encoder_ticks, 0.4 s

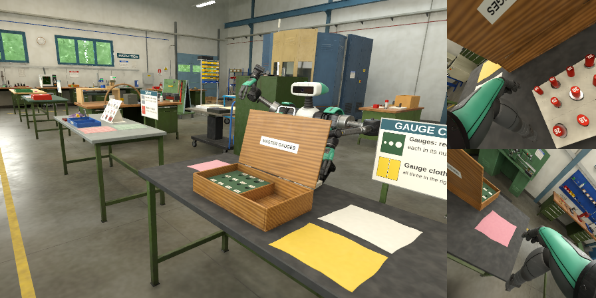R joints 144 52 -88 96 -84 98 -135, 470 -210 441, 0 0 -100, 100 0 0, 96, tips 15 -12 123, 21 106 124, 4 106 125, -13 107 122, -28 104 102. L joints 111 79 -105 94 72 -55 35, 569 457 98, 1 -1 -100, -97 -23 -1, 96, tips 15 12 123, 21 -106 124, 4 -106 125, -13 -107 122, -28 -104 102. Torso joints 222. Base. Camera 1862 1219 573, -62 -75 -25, -78 63 3
3691,2637,1046,3139,1096,3165,508,96,15,-12,123,21,106,124,4,106,125,-13,107,122,-28,104,102,3307,2945,857,3115,2869,1427,2444,96,15,12,123,21,-106,124,4,-106,125,-13,-107,122,-28,-104,102,222,0,0,2048

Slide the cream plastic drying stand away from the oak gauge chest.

3690,2637,1046,3139,1096,3165,508,96,15,-12,123,21,106,124,4,106,125,-13,107,122,-28,104,102,3300,2944,855,3114,2864,1437,2448,96,15,12,123,21,-106,124,4,-106,125,-13,-107,122,-28,-104,102,222,0,0,2048
